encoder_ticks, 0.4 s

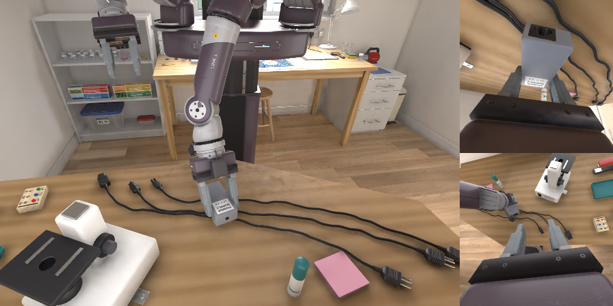R joints 53 -8 43 139 103 40 14, 301 -274 319, 64 20 -74, 24 -97 -6, 46. L joints -40 63 38 54 -66 27 123, 496 -53 65, 43 17 -88, -38 93 0, 54. Torso joints 860. Camera 899 -55 496, -82 4 -57, 4 100 1
2650,1958,2539,3626,3222,2509,2203,46,1598,2764,2477,2661,1291,2350,3443,54,860

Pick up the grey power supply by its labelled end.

2567,2114,2701,3384,3322,2442,2060,46,1533,2767,2467,2667,1507,2494,3602,43,860
